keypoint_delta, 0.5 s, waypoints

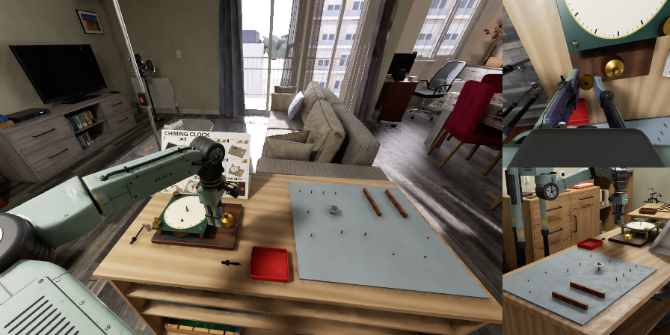R -112 479 419, 0 100 0, 27 0 96, 24. Base. Camera 606, 0 56 83, 100 0 0

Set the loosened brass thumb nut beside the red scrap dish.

R574520505478500534521500465 B500500500
